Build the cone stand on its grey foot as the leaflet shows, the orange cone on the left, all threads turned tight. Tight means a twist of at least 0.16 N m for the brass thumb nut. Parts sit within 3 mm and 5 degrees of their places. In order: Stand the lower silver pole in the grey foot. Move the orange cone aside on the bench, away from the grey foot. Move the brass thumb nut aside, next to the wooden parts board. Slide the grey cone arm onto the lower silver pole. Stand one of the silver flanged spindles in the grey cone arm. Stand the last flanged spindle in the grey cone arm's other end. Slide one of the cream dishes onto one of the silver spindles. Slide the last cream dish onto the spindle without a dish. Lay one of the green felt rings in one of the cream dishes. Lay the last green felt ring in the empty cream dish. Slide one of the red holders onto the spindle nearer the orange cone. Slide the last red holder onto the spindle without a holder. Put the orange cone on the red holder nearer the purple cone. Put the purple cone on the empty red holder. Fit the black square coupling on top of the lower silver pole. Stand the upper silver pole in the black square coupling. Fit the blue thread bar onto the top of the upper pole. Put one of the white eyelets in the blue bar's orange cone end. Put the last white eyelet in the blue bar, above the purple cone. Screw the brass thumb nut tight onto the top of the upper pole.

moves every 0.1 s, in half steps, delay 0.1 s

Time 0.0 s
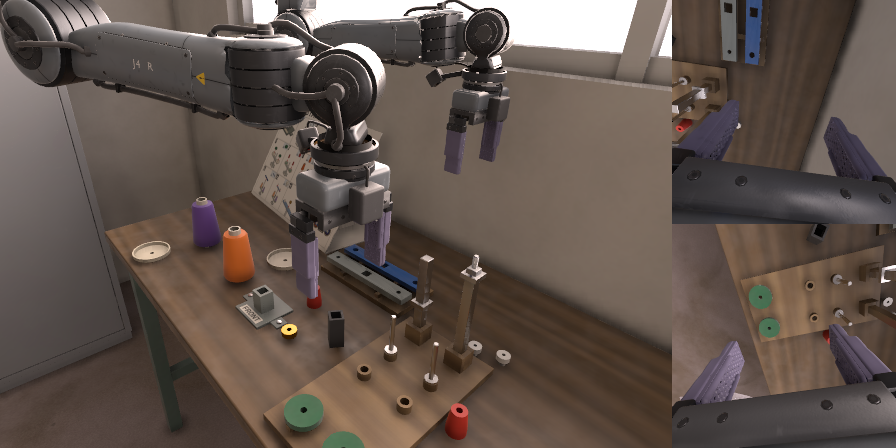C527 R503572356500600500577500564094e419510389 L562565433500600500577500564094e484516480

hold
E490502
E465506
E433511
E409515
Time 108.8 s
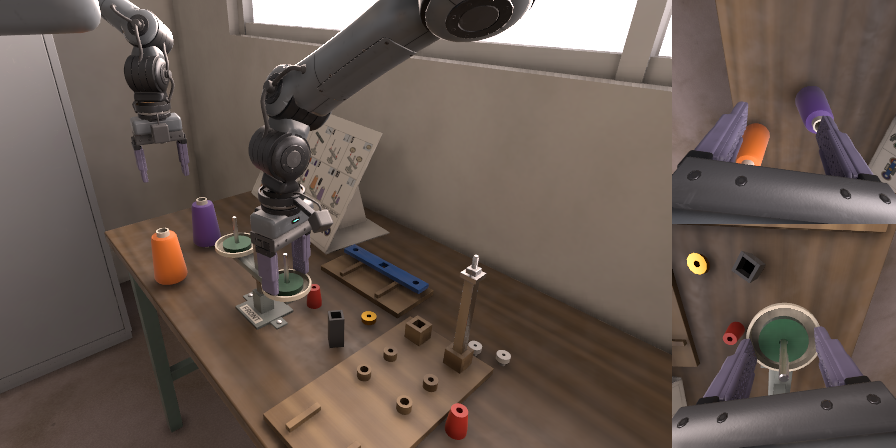C527 R481602397500600500442500419064e531493359 L407588476500600500587500549076e351476500

R502430501
R502436501500502500478e510454503
R508452516500518500500e504464508
R516472535498536499500e500484510
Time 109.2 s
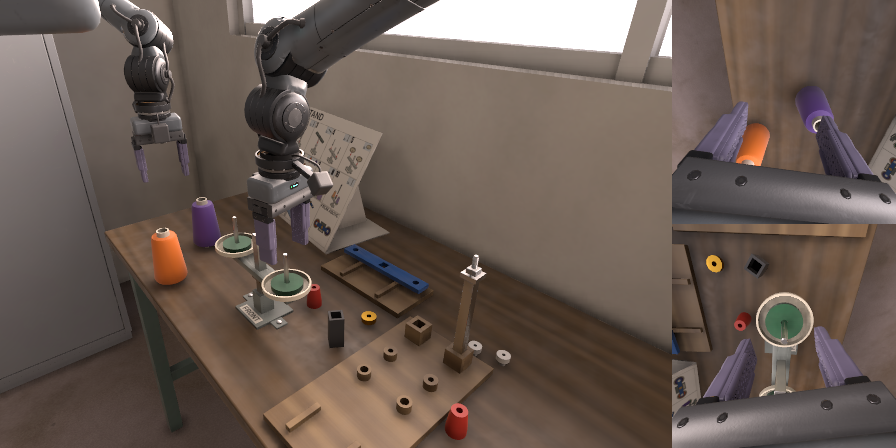C527 R482587397500600501440500420064e534484358 L407588476500600500587500549076e351476500

R520490543500544500500
R520506543500544500500
R520526540500544500500
R517540540500542500500
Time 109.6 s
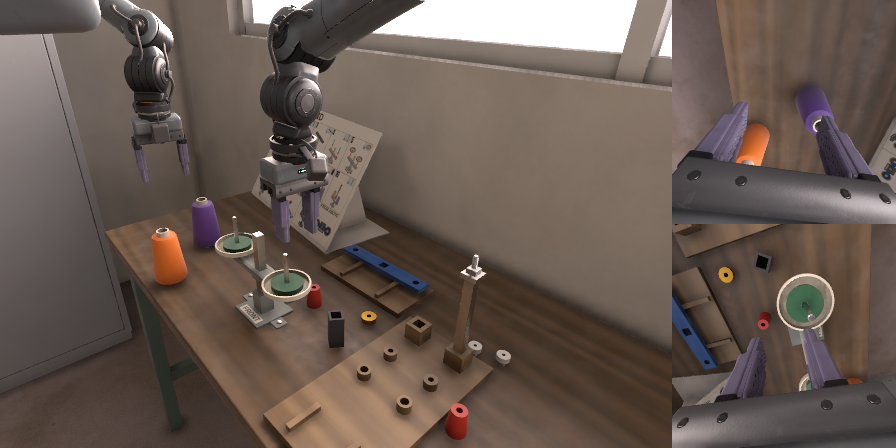C527 R486586407500600500417500444042e533484360 L407588476500600500587500549076e351476500

R518554539500540500500
R518564536500538500500
R514572528500530500500
R510578520501522498500e475544513
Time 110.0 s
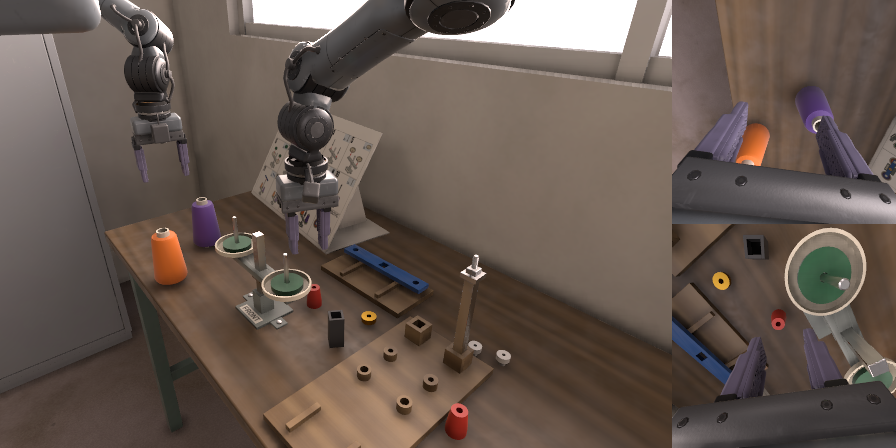C527 R490599415500600499404500472042e529492363 L407588476500600500587500549076e351476500

R506584515501516498500e472544514
R503582512502512501500e470546510
R502550507500508500500
R502514501
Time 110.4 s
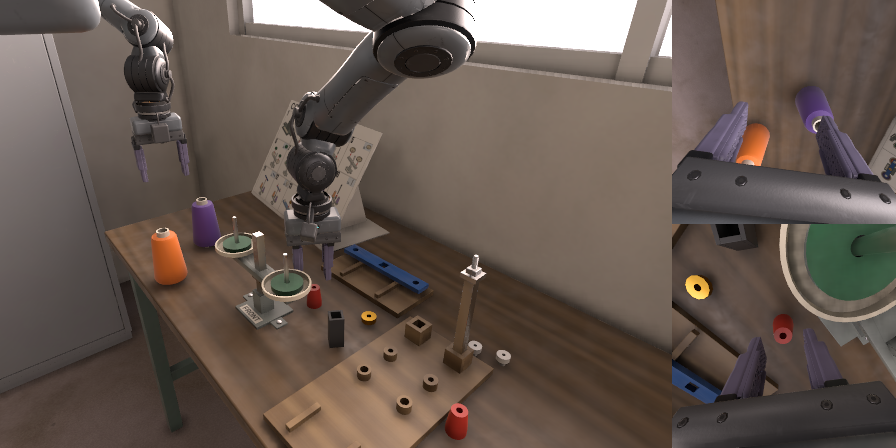C527 R491617418500600499401499483042e523503366 L407588476500600500587500549076e351476500

R503500500
R501500498
R500502500
R500508500
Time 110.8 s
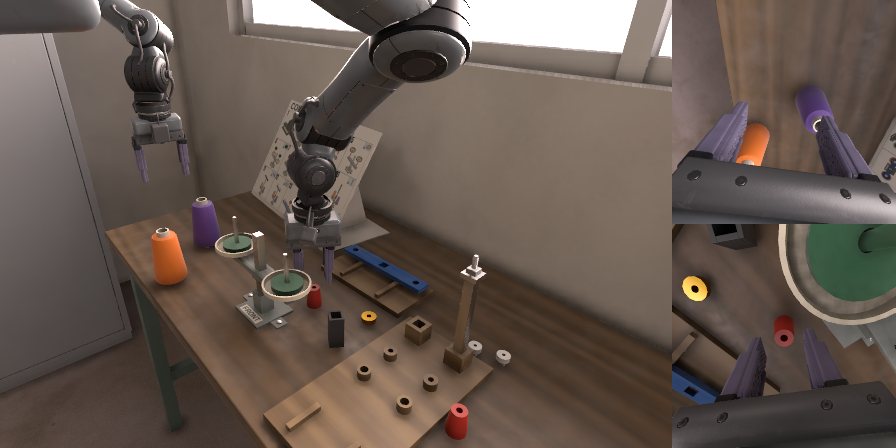C527 R491617418500600500401500484042e522504367 L407588476500600500587500549076e351476500

R502518501
R500534500
R499544502
R497538500
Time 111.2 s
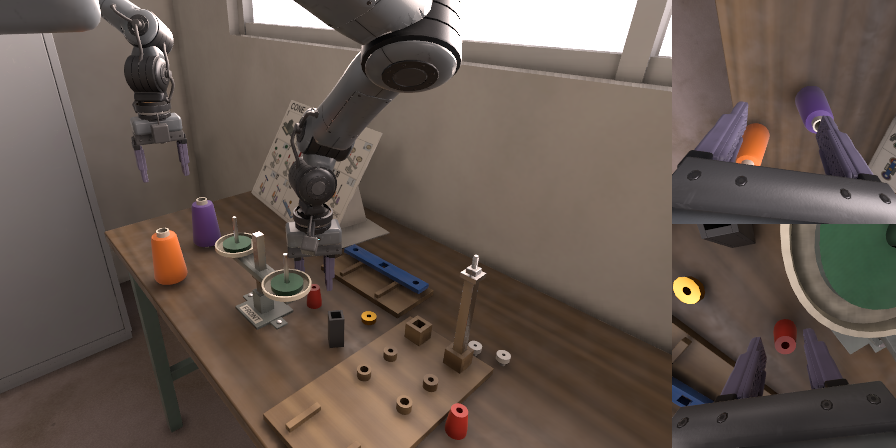C527 R492623418500600499401500484042e520507367 L407588476500600500587500549076e351476500

R500528500
hold
R500504500
hold
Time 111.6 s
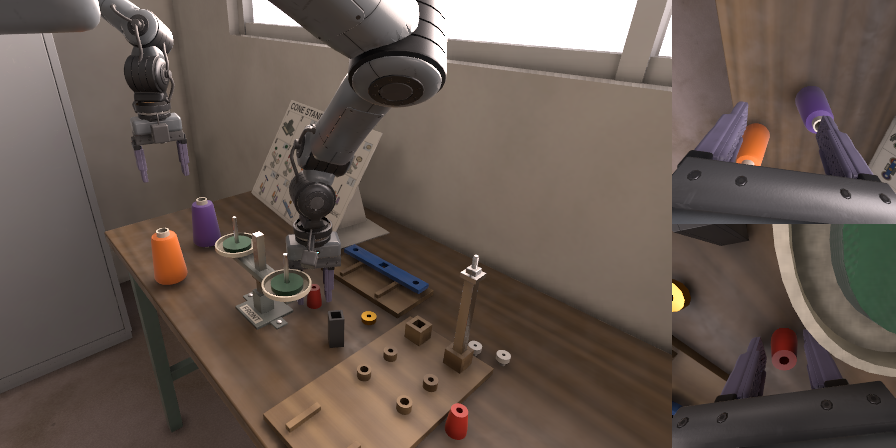C527 R492628418500600499401500484042e517510368 L407588476500600500587500549076e351476500

R500500500502500501460
R500500500502500501460
R500500500500500500460
R500500500500500500462
hold
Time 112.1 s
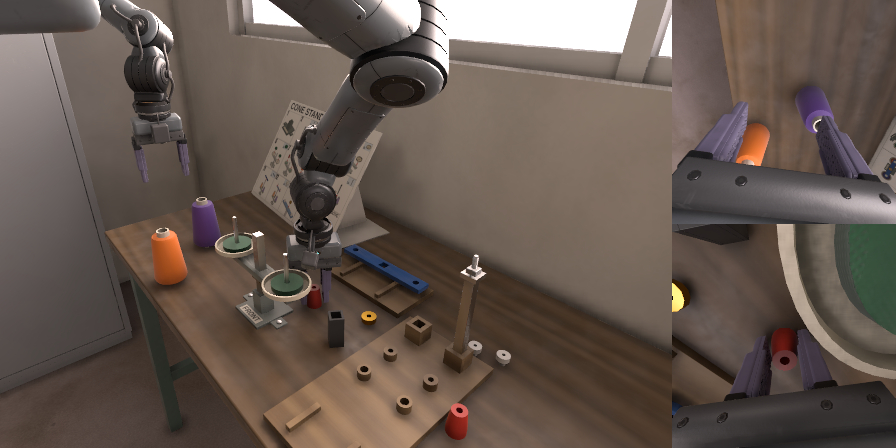C527 R492628418500600500401500484024e517510367 L407588476500600500587500549076e351476500

hold
hold
hold
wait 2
R500466500
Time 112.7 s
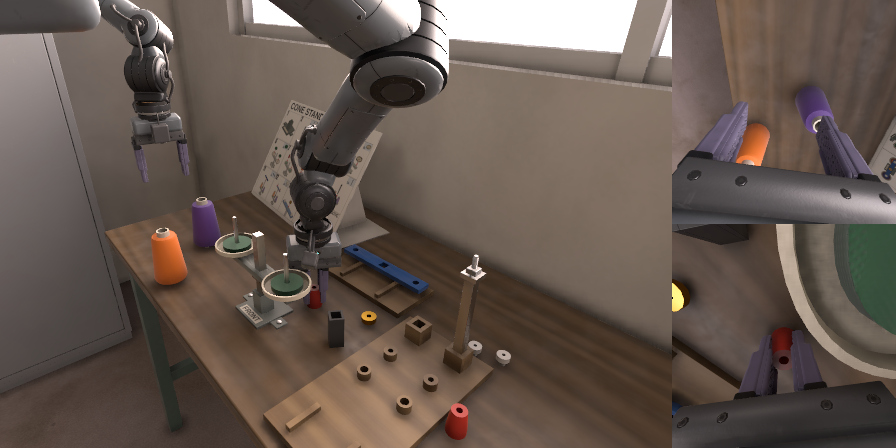C527 R492628418500600500401500484020e517510367 L407588476500600500587500549076e351476500

R496432502500498500500e528460499
R483420510498492499500e522454511
R460422517498484499500e507460523
R444424521500480500500e498466529
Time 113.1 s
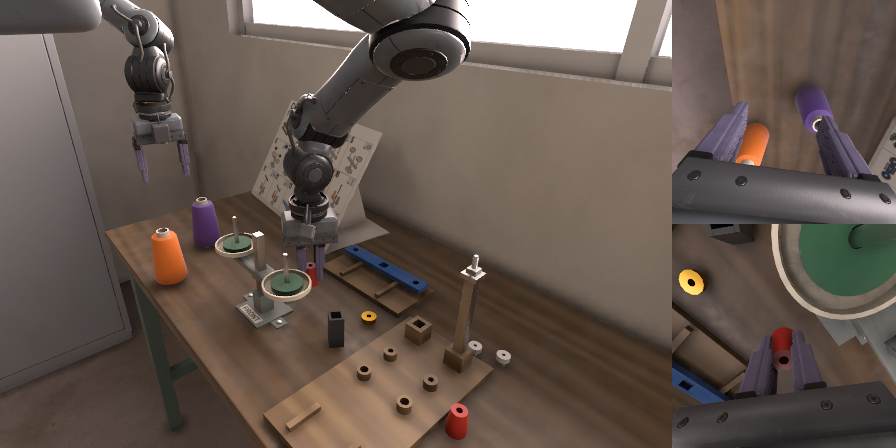C527 R489614419500600500402500479020e522504367 L408588476500600500587500549076e351476500

R441428521500480500500e492466534
R444432521500478500500e485466539
R440432523499478502500
R439432524499478502500
